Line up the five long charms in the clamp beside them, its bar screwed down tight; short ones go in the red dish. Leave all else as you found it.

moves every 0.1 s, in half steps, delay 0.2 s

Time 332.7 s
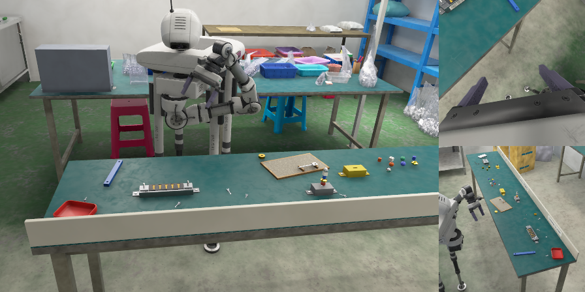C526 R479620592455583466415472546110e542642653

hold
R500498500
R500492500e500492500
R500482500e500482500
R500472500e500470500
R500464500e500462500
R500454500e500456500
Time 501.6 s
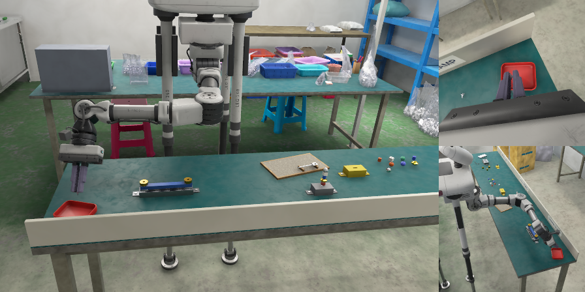C526 R405644457499579438400500501006e494597510

hold
hold
hold
hold
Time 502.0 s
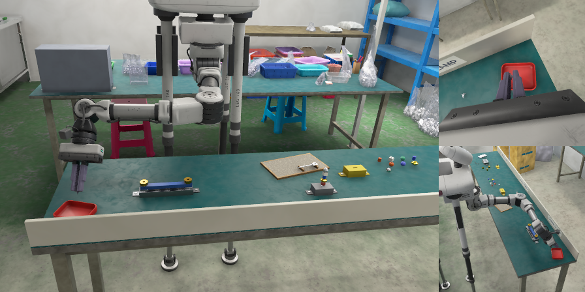C526 R406644458499578438400500501006e494597511

R500514500
R501530499
R502558490
R501572483499500501500
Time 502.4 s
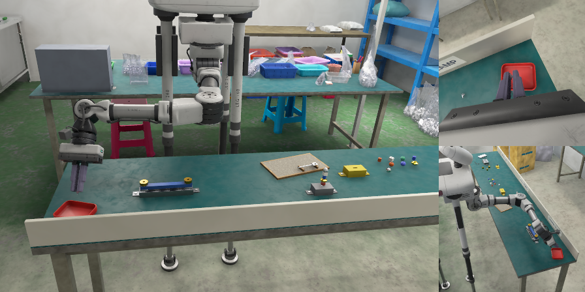C526 R406644458499578438400500501006e494597511

R500568479
R500548482
R501526486
R501514492500500500508
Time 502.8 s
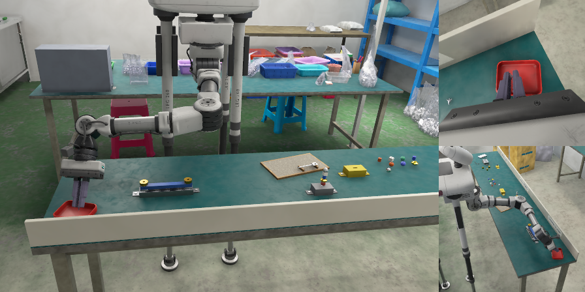C526 R406657455499578437400500501006e493603511

R502506496
hold
hold
hold
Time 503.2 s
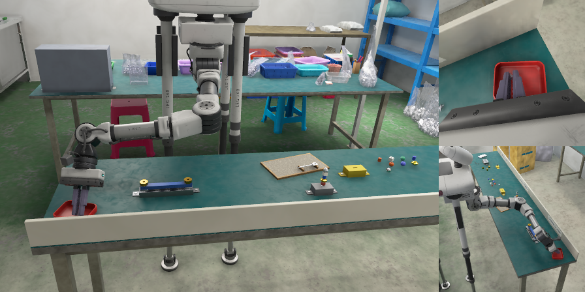C526 R406661453499578437400500501006e493605512

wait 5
R499500501
hold
hold
hold
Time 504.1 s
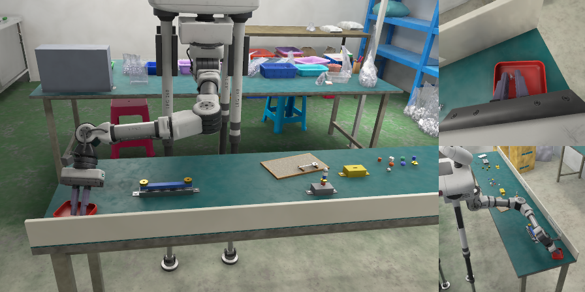C526 R406661453499578437400500501014e493605512

R501488501
R503470500
R513442502504500499500
R527426506511502498505
R556424512523504501500
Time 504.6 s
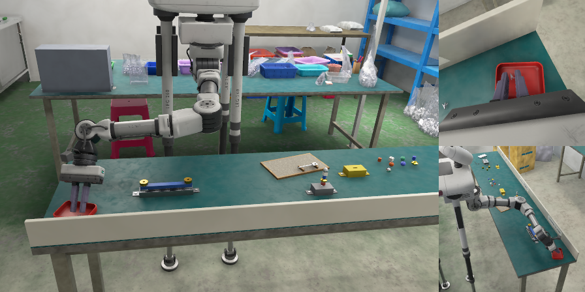C526 R406657453499578437400500501014e493604512

R581438516532506503500
R602454519537506502500
R608466522538506501500
R608480522543506497500
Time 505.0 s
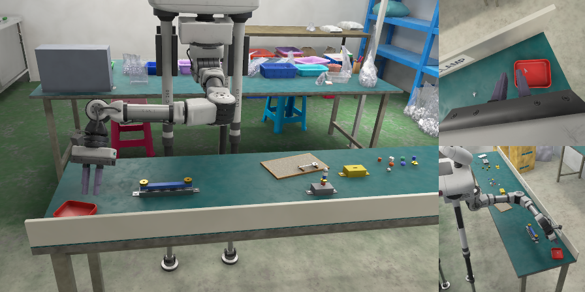C526 R418643456496587451400498504019e503597512

R605490522547506493500
R595500520549506492500
R582508518547504493500
R559514512534502496500
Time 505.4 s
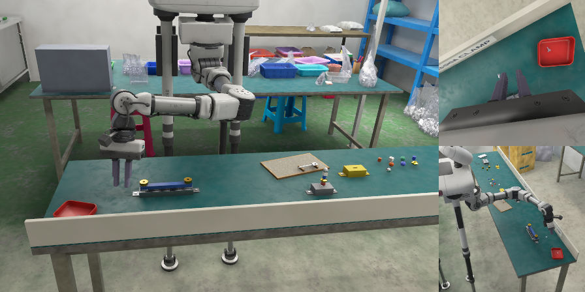C526 R439639460497598479400499508019e517595515

R535518506519502497500
R515512502507502499500
R504506502
hold
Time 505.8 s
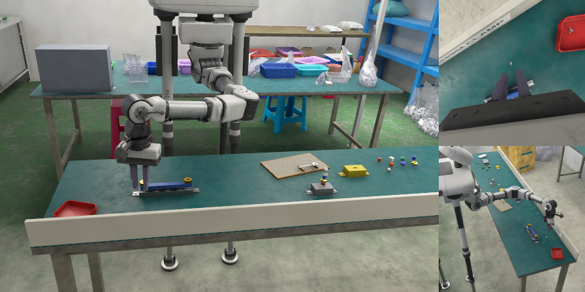C526 R450642462500600499400500510019e521595516

hold
R500510497
R499522496
R500544494501500499500
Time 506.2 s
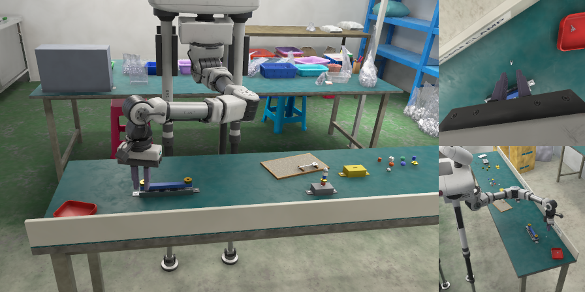C526 R450642462499600500401499510019e521595516

R499560493
R500572494
R500568497
R501554499
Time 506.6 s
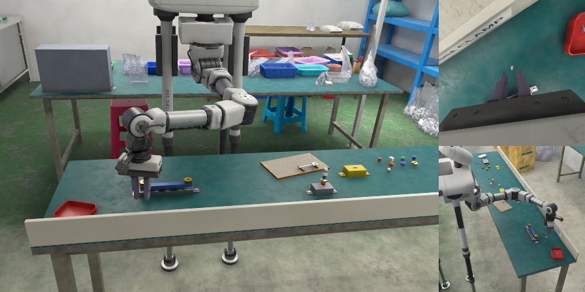C526 R450651461500600500401500510019e520599516

R501534499
R500516500
hold
hold
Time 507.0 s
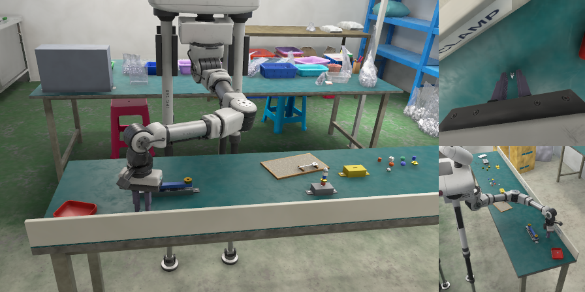C526 R450661461500600501401500510019e520604517

R500502500
R500506500499498499500
R500510500
R500510500500498500500
R500506500
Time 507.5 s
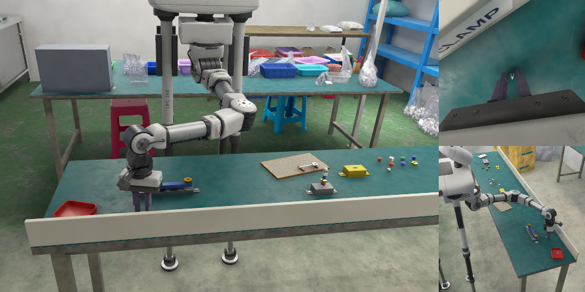C526 R450662461501600500400501509019e520604517

hold
hold
R500500500500500500488
hold
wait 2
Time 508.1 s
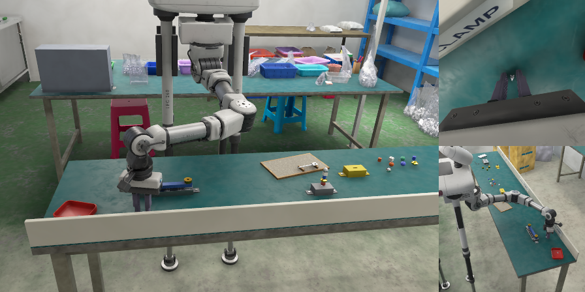C526 R450663461500600500400500509019e520605517

hold
hold
R500500500500500500497
hold
hold
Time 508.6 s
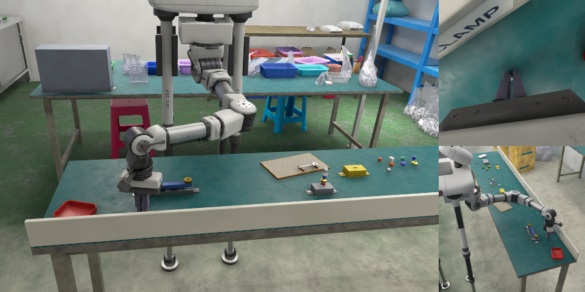C526 R450663461500600500400500509007e520605517

R499486501
R494470500500504500500
R472450498496524501500
R445440495491546502500e467474484
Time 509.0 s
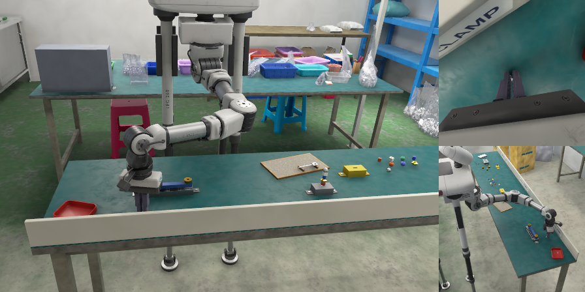C526 R450661461500600500400500509006e520605517

R415446495483568502500
R400460495476582503500
R390472493476590500500
R387480493485592495500
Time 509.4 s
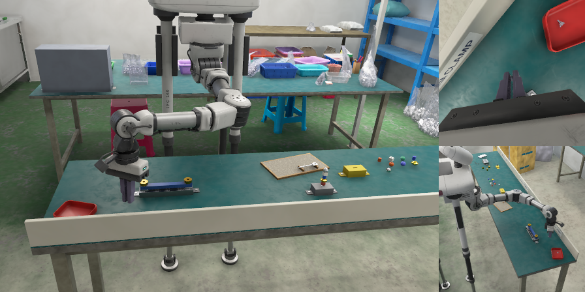C526 R438651460498600492409501543006e515600515

R386488491499592490500
R388496494512590484500
R397504495517586483500
R408512496515576487500
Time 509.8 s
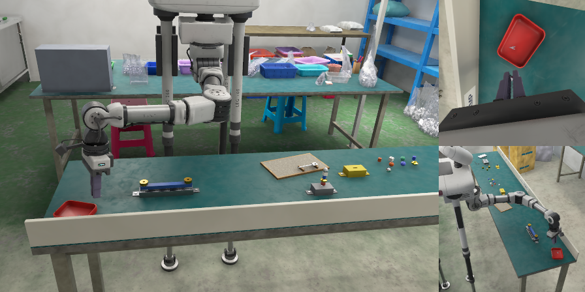C526 R415648459494599489453507588006e499595511

R437520495509554492500
R463520495503532497500
R487514498500514500500
hold
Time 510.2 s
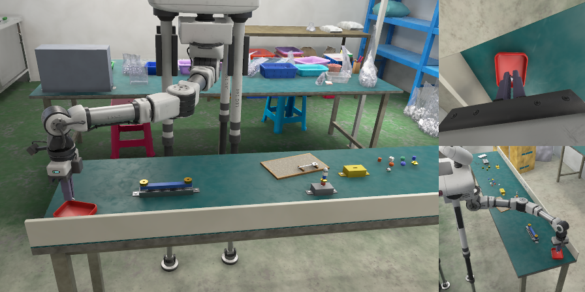C526 R399650458501600500497500600006e472592512

hold
hold
R497508500
R496518501500502500500
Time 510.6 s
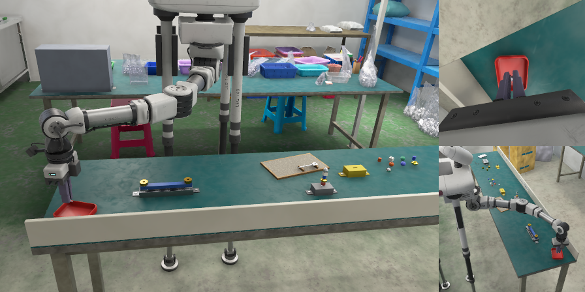C526 R398651458500600500501500600006e469593512

R494536500
R496546501
R497542500
R500528500
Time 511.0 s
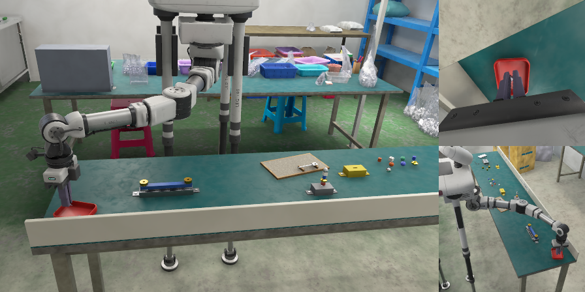C526 R397656458500600500502500600006e469594513

R500516500
R500510500500500500508
hold
hold
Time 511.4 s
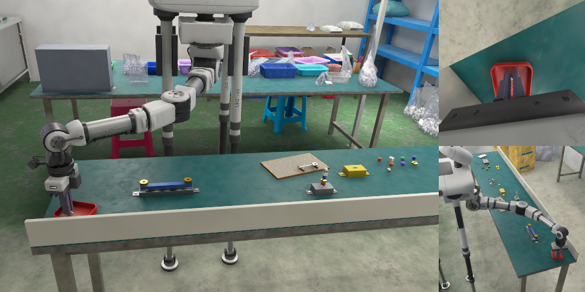C526 R397662458500600500502500600006e468598513

hold
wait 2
R500488500
R501472501
R501444501
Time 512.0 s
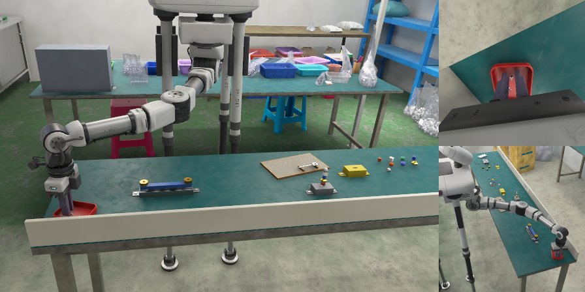C526 R397662458500600500502500600014e468598513

R502422506500500500536
R509404516
R519404531e539464490
R530420546e559476491
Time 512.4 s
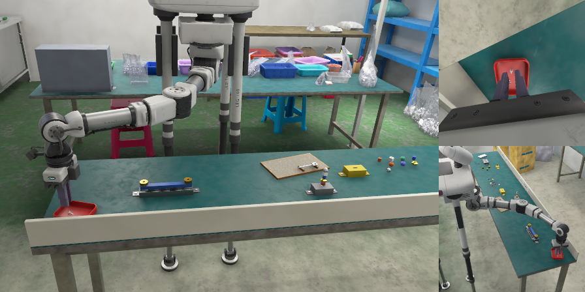C526 R397652458500600500502500600014e469593512

R535444555e564480491
R531472547e557488495
R521486532e538494498
R510500518e514502498
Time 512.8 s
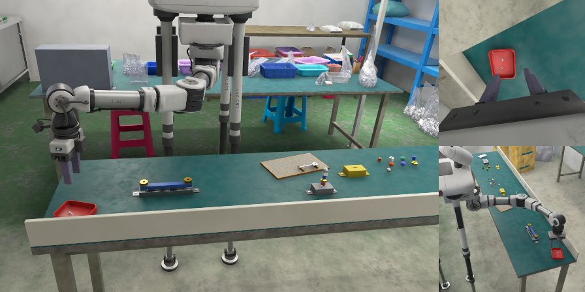C526 R402636466500600499502501600050e480587511

Re501504499
hold
hold
hold
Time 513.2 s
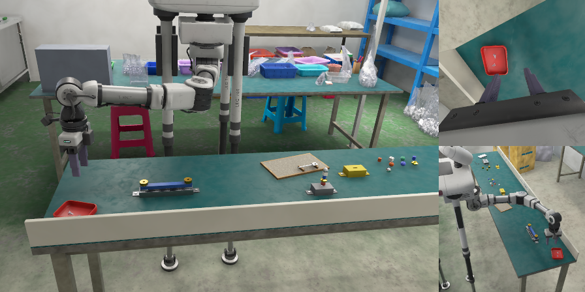C526 R405634471500600500502500600050e485586510

hold
hold
hold
hold
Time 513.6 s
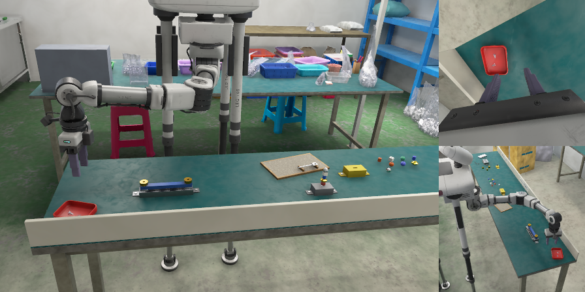C526 R405634471500600500502500600050e485587510

hold
hold
hold
hold
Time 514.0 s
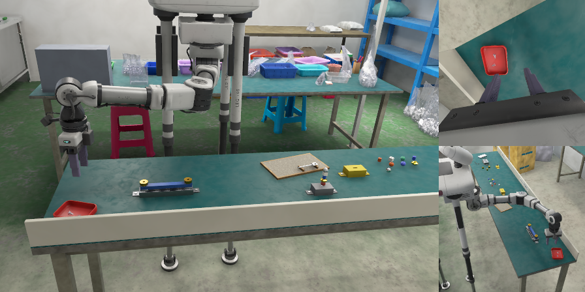C526 R405634471500600500502500600050e485587510

done
